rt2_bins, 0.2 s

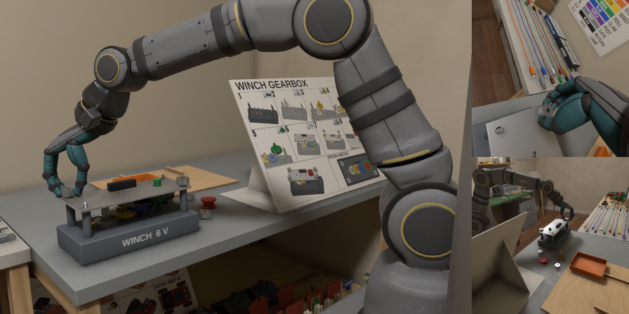R 514 267 98, -2 -1 -100, 84 53 -2, 15, tips 12 26 103, 19 55 104, 5 53 104. Base. Camera -160 508 290, 73 -65 -20, -67 -75 -1

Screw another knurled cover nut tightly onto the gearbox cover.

0 128 128 128 129 127 46 255 129 129 128 129 127 128 128 128 128 128 128 128
